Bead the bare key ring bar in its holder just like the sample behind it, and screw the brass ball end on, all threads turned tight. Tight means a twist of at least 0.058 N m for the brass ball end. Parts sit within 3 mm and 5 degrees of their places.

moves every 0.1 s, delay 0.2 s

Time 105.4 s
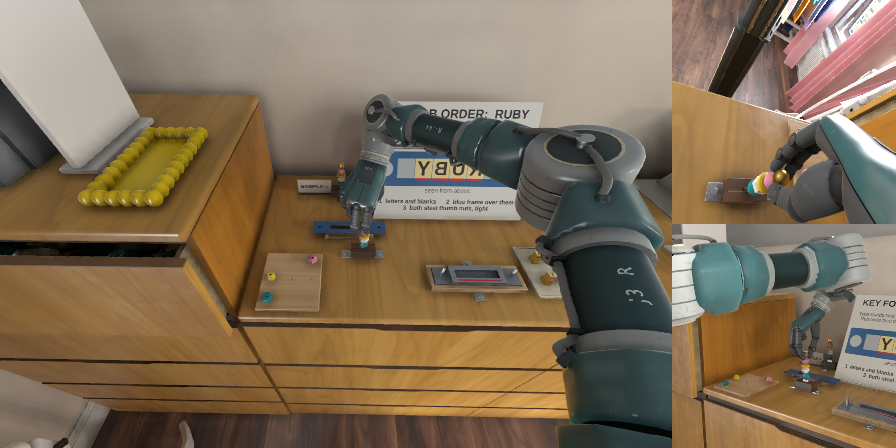C546 R512609358500600500447500415009t515535624i524559625m506559625r490542556l478542551e565547314 E500546

R499500498501553501500
R499500499501539501500
R498500499501524501500
R498500499501511500500
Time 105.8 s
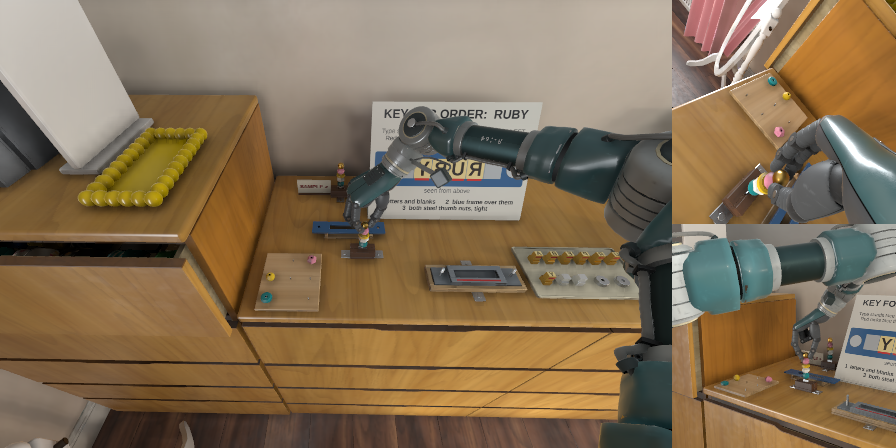C546 R512609358500600500402500478009t515535624i524559625m506559625r490542556l478542551e583542304 E500546

Rt499509497m500494497r500501499
hold
hold
R499500499500499500500t499507498i500497499m500496498
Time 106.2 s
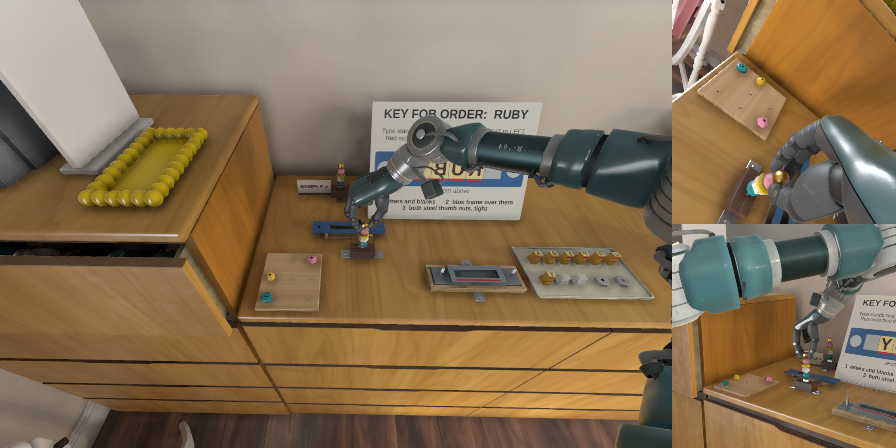C546 R512609358500600500400500500009t515535624i524559625m506559625r490542556l478542551e587540301 E500546

R499500499500497500500t500502500i500499500m500499500
R499500499500490499500t500499500i500501500m500501500
R499500499500482499500t500499500i500502500m500502500
R498500499500467499500t500499500i500503500m500503500e476510518
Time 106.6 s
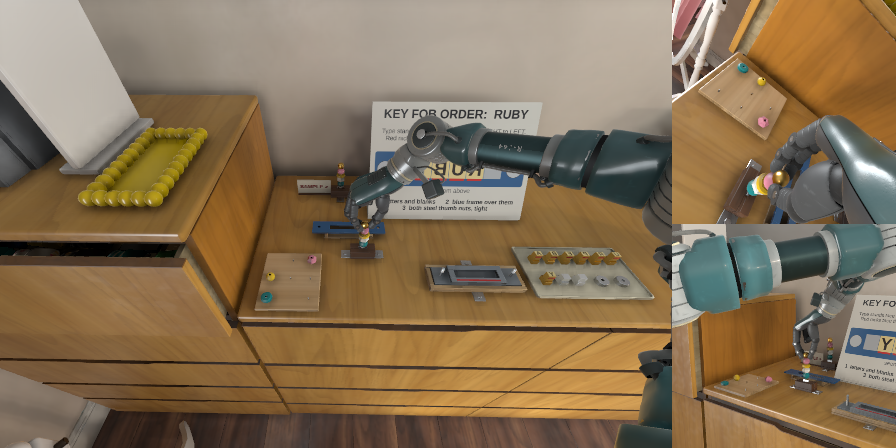C546 R512609358499600500400499498010t515534624i524559625m506559625r490543556l478542551e587540301 E500546

R498500499500453500500t500498500i500503500m500503500
R497499499500444500500t500494500i500506500m500506500r500499502l500499501
R497499498500443499500t500494500i500506500m500506500r500499504l500499504
R497499498500443499500t500495500r500497505l500499503
